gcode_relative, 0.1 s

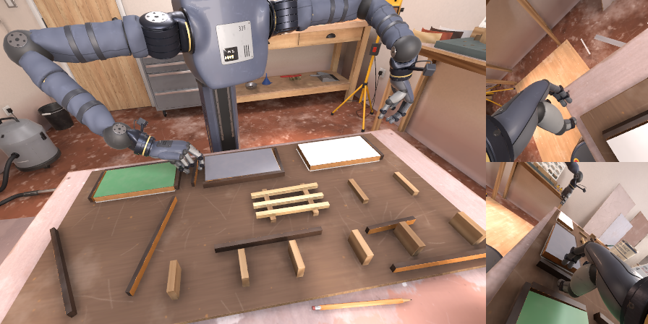R 293 -271 41, 15 33 -93, 40 84 36, 31, tips 14 23 124, 24 69 125, 6 70 125, -10 40 66, -21 39 59. L 457 411 78, -15 -40 -90, -30 -85 43, 31, tips 15 -24 124, 23 -70 126, 6 -69 125, -10 -40 66, -21 -39 60. Base. Camera 850 -361 482, -70 34 -63, 48 88 -6

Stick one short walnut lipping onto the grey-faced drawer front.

T1 G91 G1 X0.3 Y0.1 Z0.0 A1.2 B-0.5 C0.0 S31.3
T2 G91 G1 X0.0 Y0.0 Z0.0 A0.0 B0.0 C0.0 S31.1
